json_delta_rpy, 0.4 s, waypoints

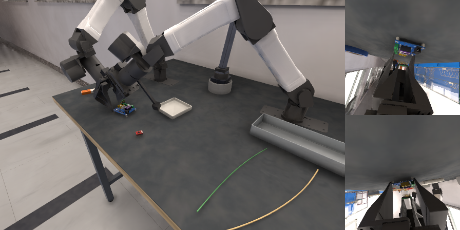R 377 -243 13, -5 74 -67, -100 -5 1, 54. L 374 -210 54, 7 -80 -59, 99 12 -5, 19. Camera 718 297 360, -65 -52 -55, -61 79 -2

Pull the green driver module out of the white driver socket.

{"right": {"position": {"x": 0.0, "y": 0.2, "z": 0.2}, "rotation": {"roll": -0.3, "pitch": -0.2, "yaw": 0.1}, "grip": 0.59}, "left": {"position": {"x": -1.5, "y": 3.0, "z": 5.4}, "grip": 0.21}}
